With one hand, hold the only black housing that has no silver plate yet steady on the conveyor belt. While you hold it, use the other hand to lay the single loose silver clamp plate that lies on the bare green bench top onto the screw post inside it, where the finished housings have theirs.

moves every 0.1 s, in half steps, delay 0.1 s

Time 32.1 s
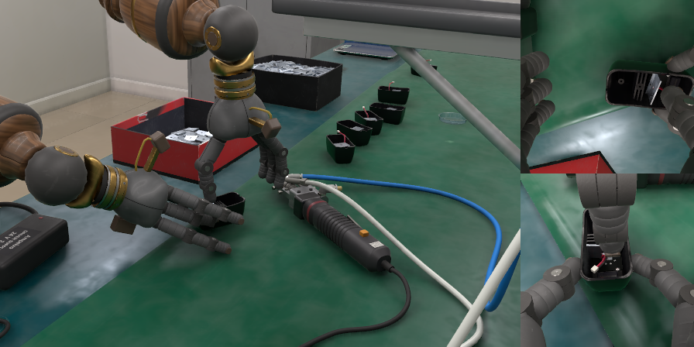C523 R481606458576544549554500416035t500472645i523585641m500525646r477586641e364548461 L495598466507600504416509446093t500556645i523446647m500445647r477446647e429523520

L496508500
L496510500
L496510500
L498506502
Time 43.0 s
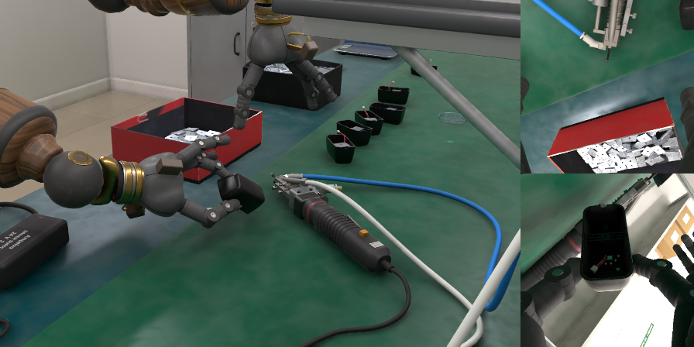C523 R490598461584526548474443578033t500473645i523578645m500525646r477578645e370544460 L509577494507600504416509446126t500574645i523398630m500426646r477403633e433533537

R498498500502500500500 Lt500495500m500506500
R496496496511506507500 L496502496500504500500t500488500m500513500
R493494491520512518500 L491504493500508500500t500488500m500512500
R491494487531516527500 L487504489498512500500t500490500m500511500
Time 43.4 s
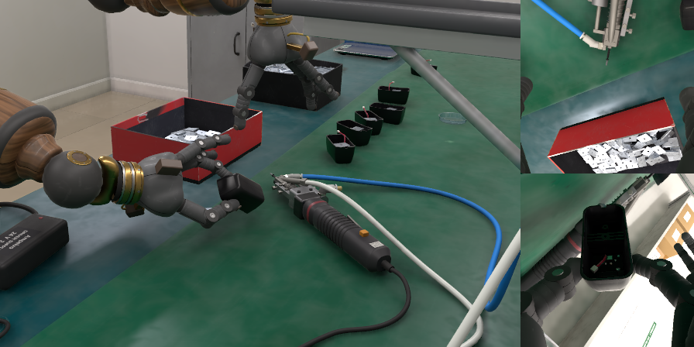C523 R489598460584527546479438575033t500473645i523578645m500525646r477578645e367546462 L509577494507600504415509448116t500568645i523398629m500435647r477397629e433533536

R489494485539518533500 L485504487498516500500t500492500m500512500
R486496483541518536500 L483506485498518500500t500494500m500512500
R486496483544520540500 L483506485498520500500t500494499m500512500
R486496481546524542500 L480506484498520500500t500494499m500512497
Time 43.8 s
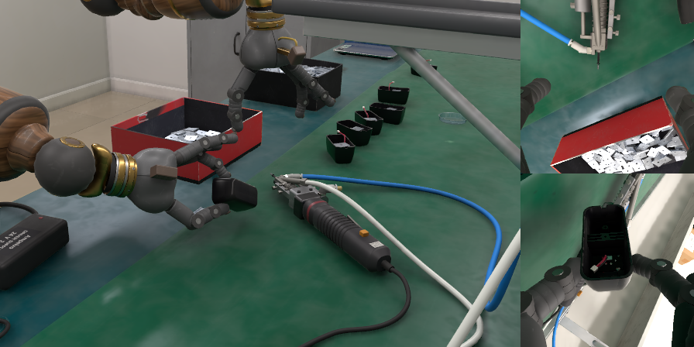C523 R487597457582536544507417555033t500473645i523578645m500525646r477578645e364548463 L506578491508600502409508459093t500559646i523398629m500448647r477397629e430535536

R486498481546524544500 L480508484496520500500t500493499m500512492
R484498481544524544500 L481508486496520500500t500492500m500513488
R486496481544526544500 L483506485498520500500t500491500m500512487
R486498481544526546500 L482506483498520500500t500490497m500511491
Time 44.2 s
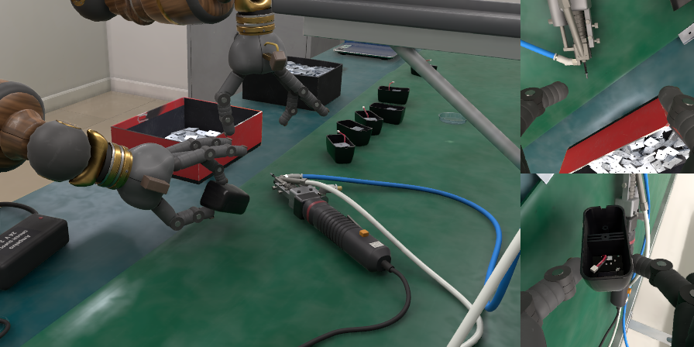C523 R484597452577547543543412520033t500473645i523578645m500525646r477578645e364548462 L502580487507600499404507474070t500552645i523398629m500464638r477397629e426537535

R486500479546524546500 L482508483498520500500t500490494m500509495
R484502479548524544500 L481508486498520500500t500490491m500502498
R484504479548524544500 L481508486496520500500t500490487m500503499
R486506481548524540500 L481510486496520502500t500489489
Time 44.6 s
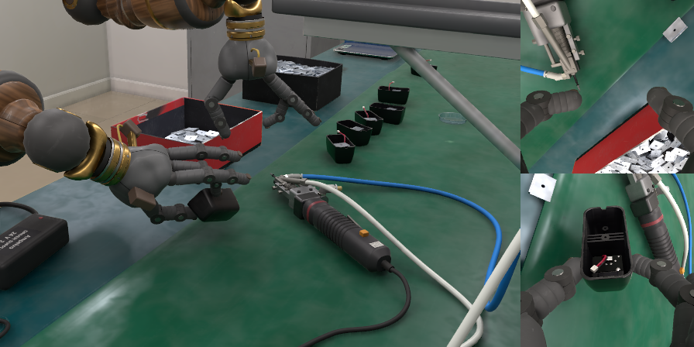C523 R480598448567556548571432481033t500473645i523578645m500525646r477578645e366545455 L498582484507600496401507489049t500540639i523398629m500473631r477397629e423539534

R486508481546524538500 L481512486498520502500t500490492
R484510479545524534500 L481512486498520500500t500492496
R484510481545524528500 L481514486498520500500t500504504m500504499
R484512481540524523500 L481516486498520500500t500505503m500501500
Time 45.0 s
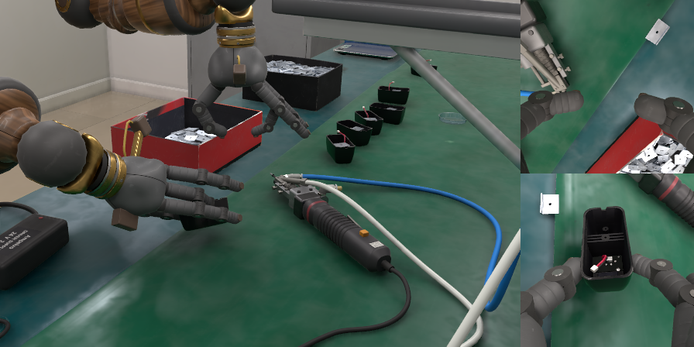C523 R477600444561555557579466448033t500473645i523578645m500525646r477578645e369541448 L493585481505600493400506504036t500528628i523398629m500474630r477397629e420540533

R486510483536524517500 L479518488496520500500t500497500
R485512485531524511500 L479520490496520500500t500495498
R485512487527524506500 L479522490498520500500
R487510491520524504500 L477528490498518500500
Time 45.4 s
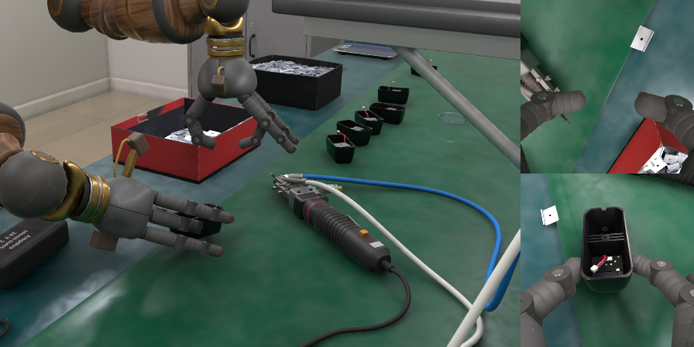C523 R474603440566547559570491429033t500473645i523578645m500525646r477578645e366542445 L489589478504599490402506520035t500528630i523398629m500476630r477397629e417542532

R491506491514522505500 L477532492496518500500t500499499
R496502496506514503500 L477534492496520500500
R498500500 L479534494498518500500
L482530496498514500500
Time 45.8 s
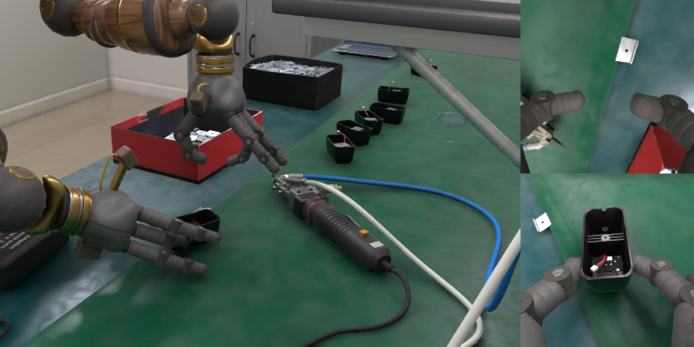C523 R473604439572544554560500420033t500473645i523578645m500525646r477578645e362546447 L484597476502599488406506534034t500527629i523398629m500476630r477397629e413544533

L486522497498512500500
L490516497500510500500
R500498500 L492512499500506500500
L496506500
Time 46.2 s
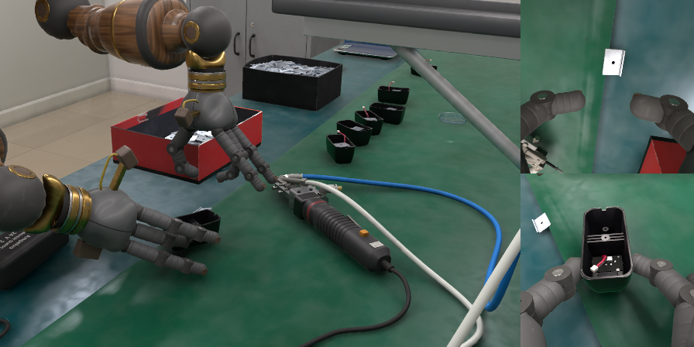C523 R473604439572544554560500420033t500473645i523578645m500525646r477578645e362546447 L481601475501599487409506542034t500527629i523398629m500476630r477397629e412545533

hold
hold
hold
L498502498
L497516492498502498500
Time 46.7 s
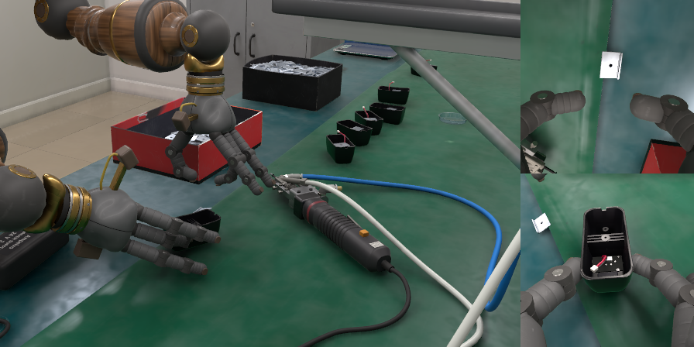C523 R473604439572544554560500420033t500473645i523578645m500525646r477578645e362546447 L481602475500599487409506542034t500527629i523398629m500476630r477397629e411545533

L495532488498504498500
L495538488498504498500
L497532490
L497526494
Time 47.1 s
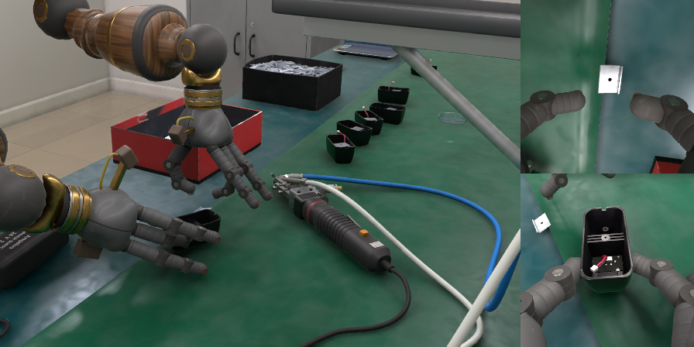C523 R473604439572544554560500420033t500473645i523578645m500525646r477578645e362546447 L480609472501599486410507544034t500527629i523398629m500476630r477397629e412544533

L498520498
L498516500
L498512500
L498506500
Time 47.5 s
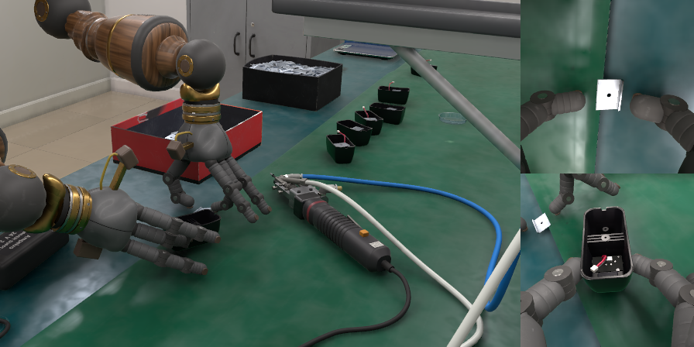C523 R473604439572544554560500420033t500473645i523578645m500525646r477578645e362546447 L480613472501599485411508544034t500527629i523398629m500476630r477397629e412544533

hold
hold
Lt500495500m500504500
L500502500
hold
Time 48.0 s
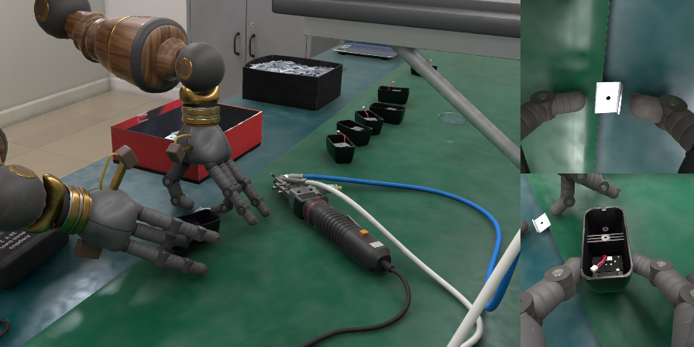C523 R473604439572544554560500420033t500473645i523578645m500525646r477578645e362546447 L480614472502599485411508544029t500524629i523398629m500477630r477397629e412544533

Lt500497500m500504501
L498502502t500497500m500504501
Lm500504501
Lt500497500m500504501
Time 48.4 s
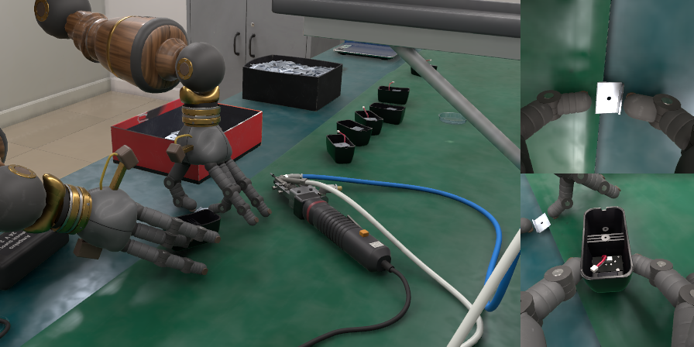C523 R473604439572544554560500420033t500473645i523578645m500525646r477578645e362546447 L480614472502599485411508544022t500521629i523398629m500481630r477397629e412544533

Lt500497500m500504501
Lt500496500m500504501
Lt500496500m500504501
Lt500496500m500504501
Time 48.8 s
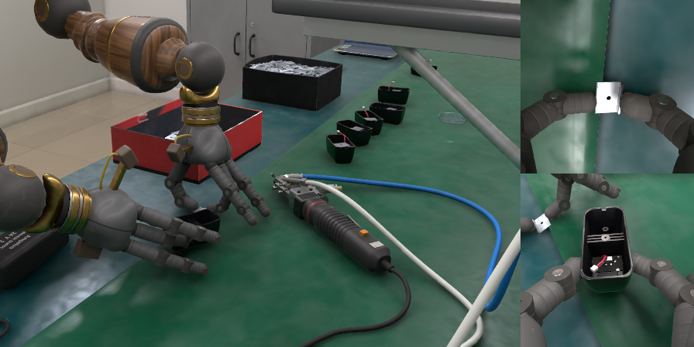C523 R473604439572544554560500420033t500473645i523578645m500525646r477578645e362546447 L480614472502599485411508544015t500518629i523398629m500485630r477397629e412544533

Lt500501499m500500501
Lt500499498i500501501m500503499r500501501
Lt500498497i500504504m500505497r500504504
Li500507506m500504498r500507506
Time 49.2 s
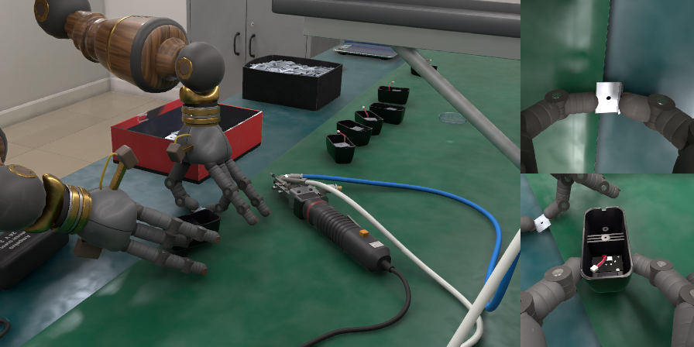C523 R473604439572544554560500420033t500473645i523578645m500525646r477578645e362546447 L480614472502599485411508544015t500518629i523398630m500486630r477398630e412544533

Lt500496498i500508506m500505498r500507506
Li500507505m500505499r500507505
Li500505504r500505504
Li500507504
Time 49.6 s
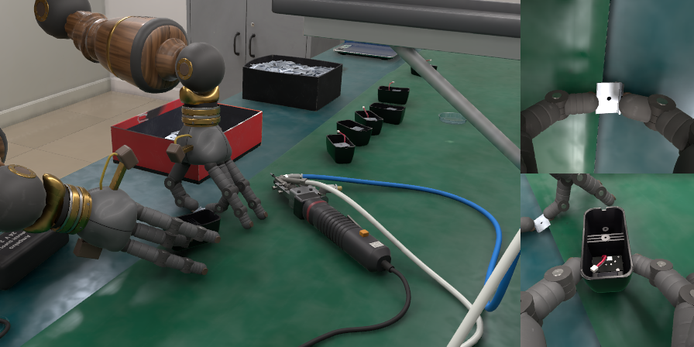C523 R473604439572544554560500420033t500473645i523578645m500525646r477578645e362546447 L480614472502599485411508544015t500518629i523407637m500486630r477404635e412544533

Li500506504r500506504
Li500503502r500504503
Li500504502
Lr500505503
Li500503501r500504503
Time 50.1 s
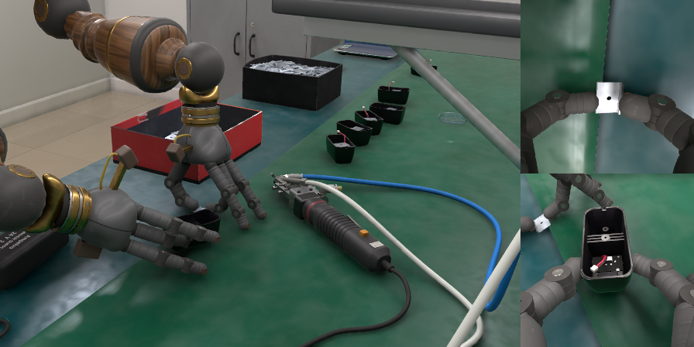C523 R473604439572544554560500420033t500473645i523578645m500525646r477578645e362546447 L480614472502599485411508544015t500518629i523413640m500486630r477405636e412544533

Li500504502
L498500500i500504502r500505504
L498492500t500497499m500505498r500503502
L500486500
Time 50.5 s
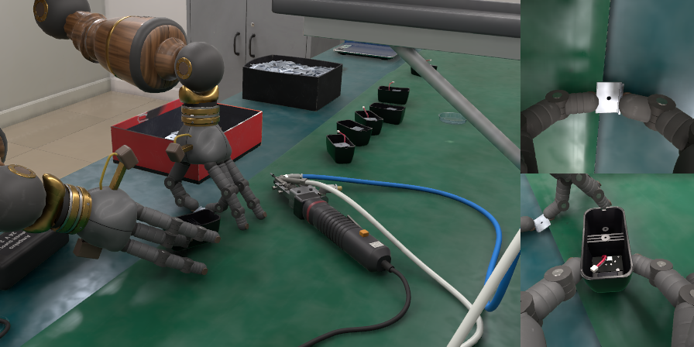C523 R473604439572544554560500420033t500473645i523578645m500525646r477578645e362546447 L480613472502599485411508544015t500518629i523415641m500486630r477406637e411545533

L500482500
R498494500500498500500 L500478500496502502500t500496498m500506497r500502501
R498484498500496500500 L500478500492502505500r500503502
R498478498498494502500 L502478498487502507500
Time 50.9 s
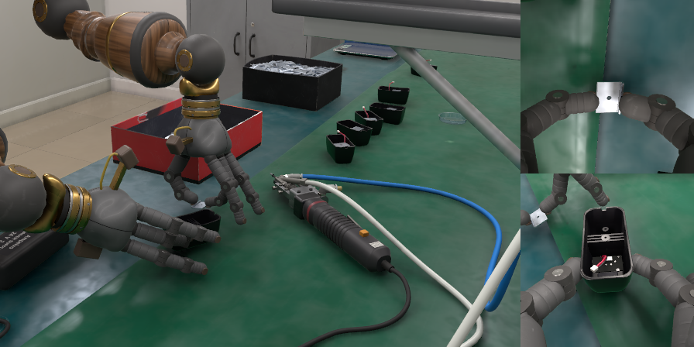C523 R472603439571544554561500421033t500473645i523578645m500525646r477578645e362546447 L479609472500599483411508544015t500518629i523417643m500486630r477410639e411545534

R496476498496490502500 L504476496483504508500r500504502
R496474498496488502500 L501476492477506510500
R496478496496486504500 L501480486471506513500
R496482496496486504500 L500484482469506515500r500503501
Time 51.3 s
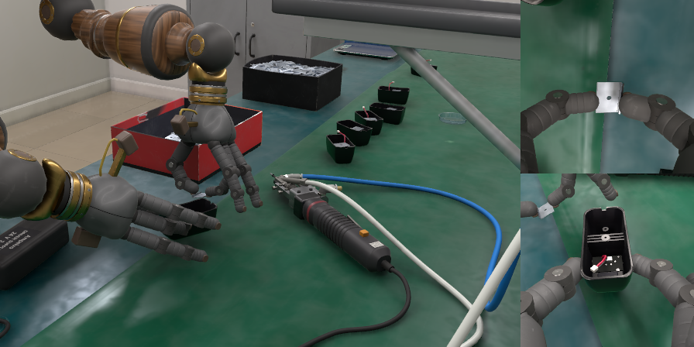C523 R472598438566547558567499425033t500473645i523578645m500525646r477578645e363544445 L480605470493595469412509546015t500518629i523417643m500486630r477414641e414546538

R494486497494486505500 L500488480469508515500r500504502
R494486497494486505500 L500490478467508513500
R494486497496486504500 L500492478467506515500
R494488499496486504500 L498490478467506515500
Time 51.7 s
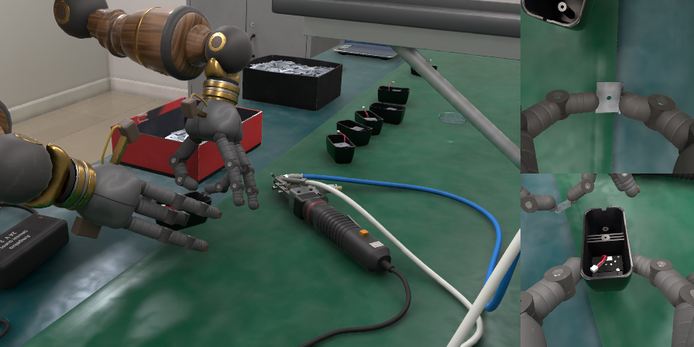C523 R470595437558552563574499433033t500473645i523578645m500525646r477578645e366541443 L479602465481583448413511549015t500518629i523417643m500486630r477418643e420545542

R496490498494484505500 L498490478467506513500
R496490498494484505500 L498492478469506513500
R496488498496486504500 L500492480471506515500
R496490498496488504500 L500492482473506512500
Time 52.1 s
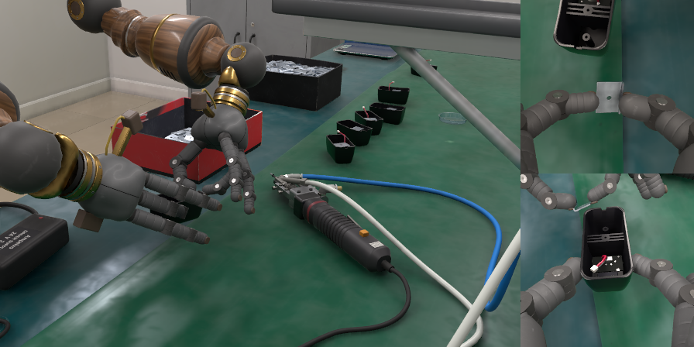C523 R469593437549556567581499442033t500473645i523578645m500525646r477578645e370537440 L479600459470566431414513550015t500518629i523417643m500486630r477418643e427541543

R496492498496490502500 L499494486477504510500
R498494498496492502500 L499496488483504508500
R498494500498494502500 L499498490486504505500
R498496500 L499496494490502503500
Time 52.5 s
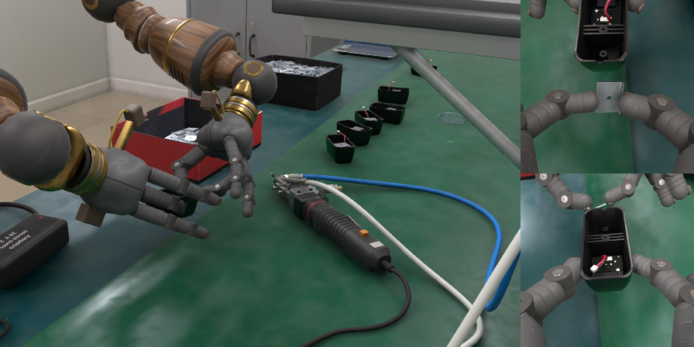C523 R468592437543558569585500448033t500473645i523578645m500525646r477578645e373534439 L479598456463552423415515551015t500518629i523417643m500486630r477418643e433535541

L498498498
hold
hold
hold
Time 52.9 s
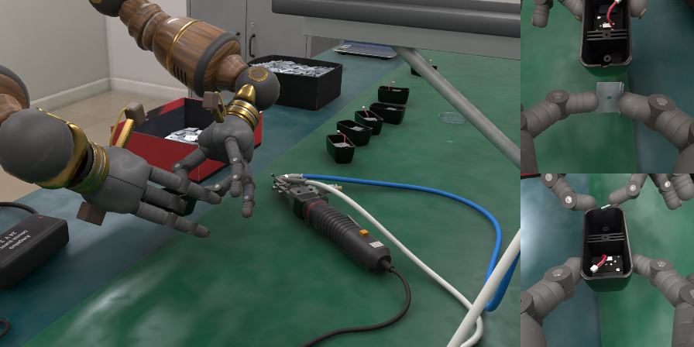C523 R468592437542559569586500448033t500473645i523578645m500525646r477578645e373534439 L479598455462549422415516551015t500518629i523417643m500486630r477418643e433535541

R500504500e500506500 L500504500e500506500
R500516500e500520500 L500518500e500520500
R500530500e500534500 L500532500e500534500
R500538500e500540500 L500538500e498542500
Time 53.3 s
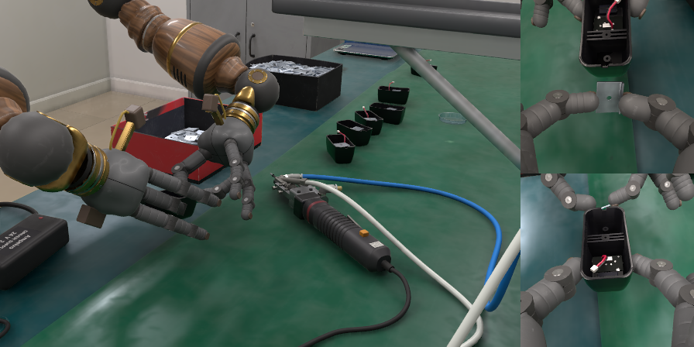C523 R468594437542559569586500448033t500473645i523578645m500525646r477578645e373538439 L479601455462550422415516551015t500518629i523417643m500486630r477418643e433539541

R500534500e500536500 L500532500e498538500
R500520500e500522500 L500520500e500524500
hold
L498498500t500497499m500506496
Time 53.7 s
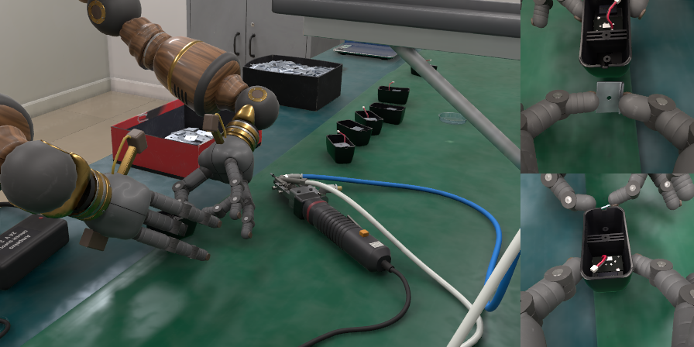C523 R468601437542558570586500448033t500473645i523578645m500525646r477578645e373543439 L479607455462549422415516551015t500518629i523417643m500486630r477418643e433544541

hold
hold
hold
R502498504 L500502500
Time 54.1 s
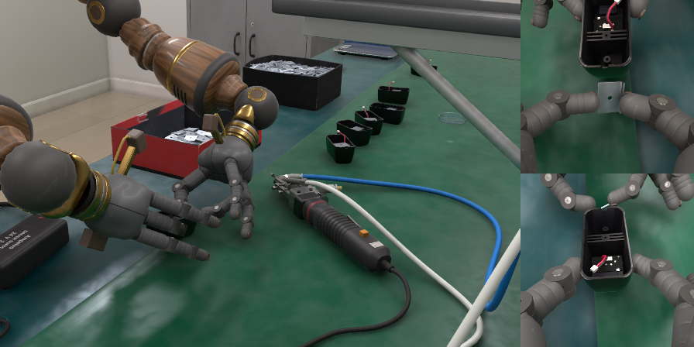C523 R468600437542559569586500448033t500473645i523578645m500525646r477578645e373543439 L479607455462549422415516551015t500519630i523417643m500487629r477418643e433544541

R503498508 L498504502
R505498510 L500504502
R505500510 L500504500
R505498510 L500502500
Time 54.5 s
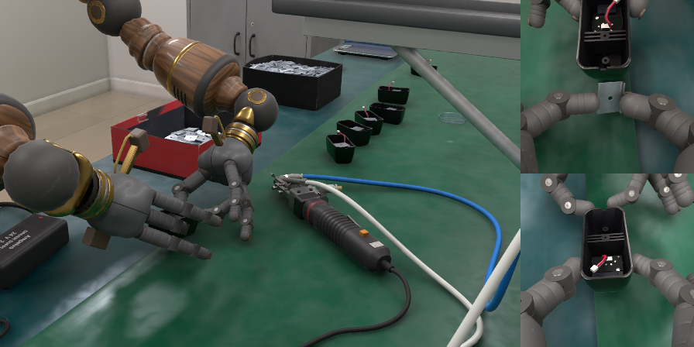C523 R469600438542559569586500448033t500473645i523578645m500525646r477578645e374543440 L479608455462549422415516551015t500519630i523417643m500487629r477418643e434543541

R503498508 L500502500
R503498506 L500500500
R502500504 Lt500495497m500504499
hold
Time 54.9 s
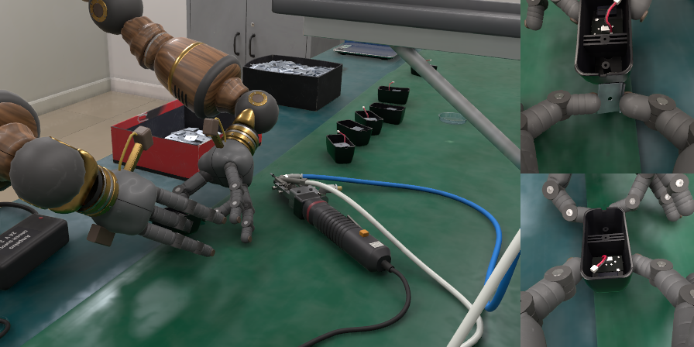C523 R470600439542559569586500448033t500473644i523578645m500525646r477578645e374543440 L479609455462550422415516551014t500519630i523417643m500487629r477418643e434543541

hold
hold
Lt500498499m500503499
L498500498t500500501m500501499
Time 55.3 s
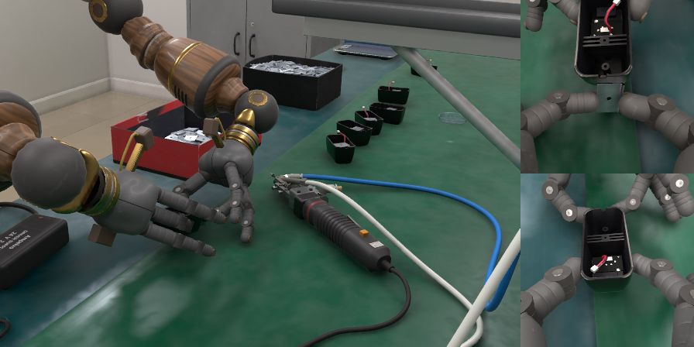C523 R470600440542559569586500448033t500473644i523578645m500525646r477578645e374543440 L479609455462549422415516551014t500518629i523417643m500486630r477418643e434543541

R500498502 Lt500502500m500499499
L500500500t500503500m500497499
R500498502 Lt500505500m500496500
R500498502 Lt500508500i500494497m500491500r500494497
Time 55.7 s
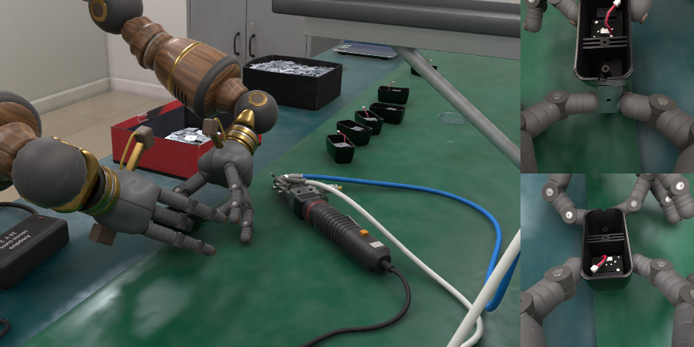C523 R470600440542559569586500448033t500473644i523578645m500525646r477578645e374543441 L479609455462549422415516551017t500520630i523417643m500485629r477418643e434543540

Li500488493m500491501r500488492
R500498502 L500500502i500485490r500487492
R503496506 L503496506502500500500i500487491r500487491
R505494508 L505492510506500497500t500501500i500491493r500491493
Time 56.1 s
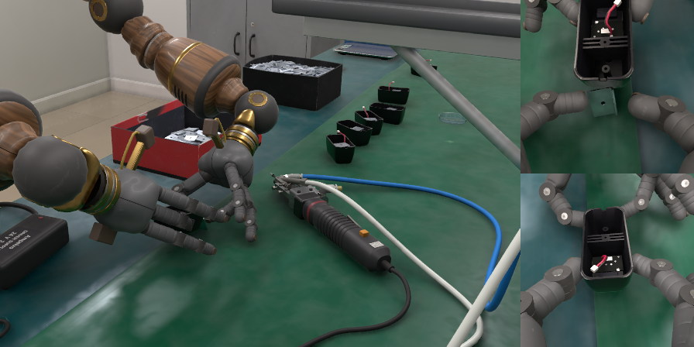C523 R470600440542559569586500448033t500473644i523578645m500525646r477578645e374544441 L479609455462550422415516551033t500526629i523406636m500476630r477407637e434543541

R507494511 L507488513508500497500i500494495r500493494
R507494513 L510482517510498495500r500495496
R507494515 L510478519517498492500i500498498
R507494515 L510476521523498490500i500497497
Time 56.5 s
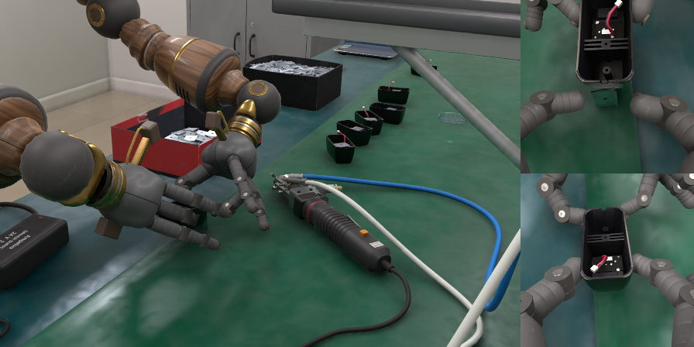C523 R472599443542559569586500448033t500473644i523578645m500525646r477578645e375544443 L481606459465556425415515551034t500527629i523400631m500475630r477398630e430548544

R507496511 L512474519525498490500
R505498506 L510478517529498487500
R500498498500502500500 L507480511531498485500
R495500492502504498500 L503482506533498487500
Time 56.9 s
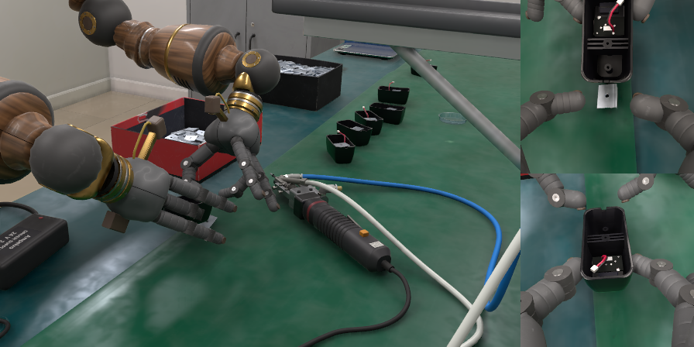C523 R473599445542559569586500448033t500473644i523578645m500525646r477578645e375544444 L484601463472574438416512553034t500527629i523400631m500475630r477397629e427550543

R491502489504506498500 L500486500533496487500
R491504487504508496500 L498490496533496485500
R490506483504512496500 L495496494529498487500
R490506479506514495500 L497500494527498488500
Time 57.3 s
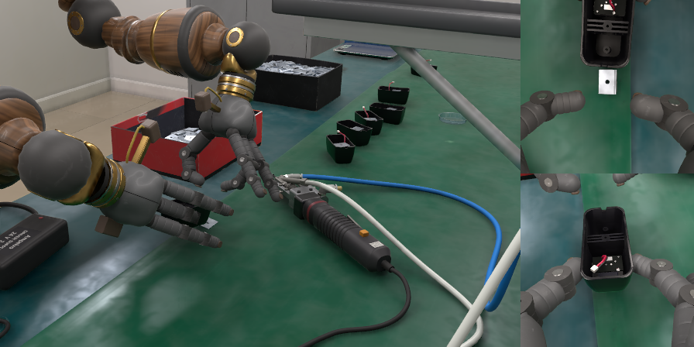C523 R472599442547556568583499444033t500473644i523578645m500525646r477578645e371547443 L484599463482589458415507553034t500527629i523400631m500475630r477398629e423549535

R486508473507516493500 L497506494525498488500
R483510469509518493500 L497506494525498490500
R483510469509520493500 L497506494525498490500
R486508473507518493500 L497506494523498490500
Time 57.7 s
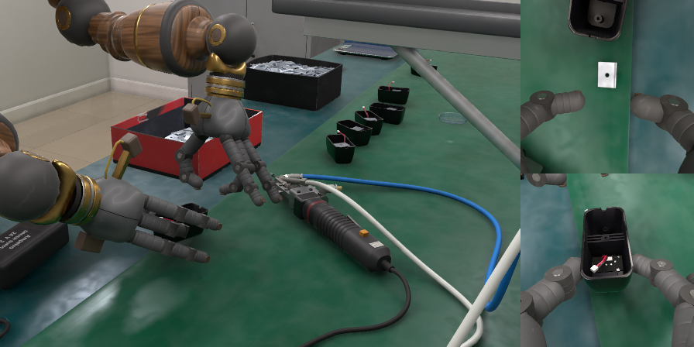C523 R469601436558550565575500433033t500473644i523578645m500525646r477578645e363552442 L484601463490596476415504552034t500527629i523400631m500475630r477398629e421545528

R488506479506514495500 L495506494521498490500
R490504483504510496500 L498506496517498490500
R491504487504508496500 L498504496513500493500
R493502491504508498500 L500500498510500495500
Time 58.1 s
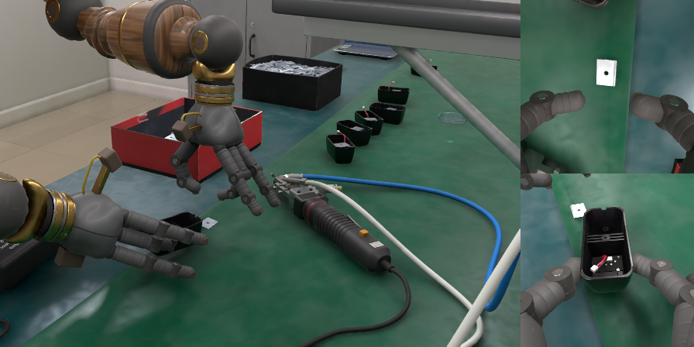C523 R467603431566545560568500426033t500473644i523578645m500525646r477578645e358555442 L483602462497599490414502552034t500527629i523400631m500475630r477398629e420542523

R497500494
L498500500
hold
L500500502
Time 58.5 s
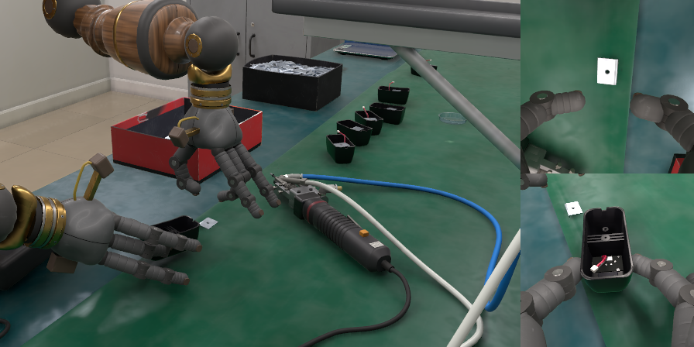C523 R466603430568544559565500424033t500473644i523578645m500525646r477578645e357555442 L483602462498600493414502552034t500527629i523400631m500475630r477398629e419542522

hold
R500500500
L500508498502498500500t500498499i500498498m500502500
L500526496504498500500t500496498i500501500m500505498r500503503
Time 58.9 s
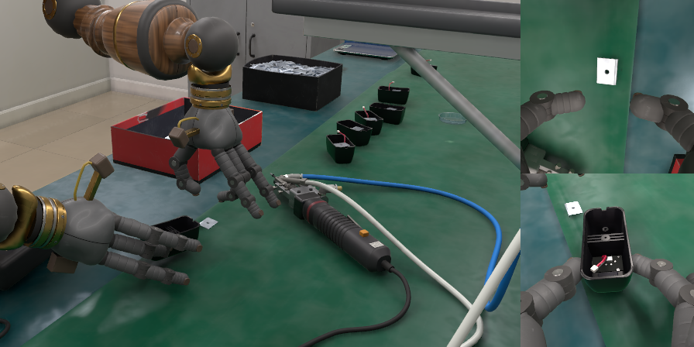C523 R466603430568544559566500424033t500473644i523578645m500525646r477578645e358555442 L483603462498600493414502552034t500527629i523400631m500475630r477398629e420542522

L499534494504498500500t500498499i500498498m500501500r500501500
L499532494504498498500t500497499i500499499m500504499r500502502
L500528496502498498500t500500501m500498501r500498498
L498522498502498500500
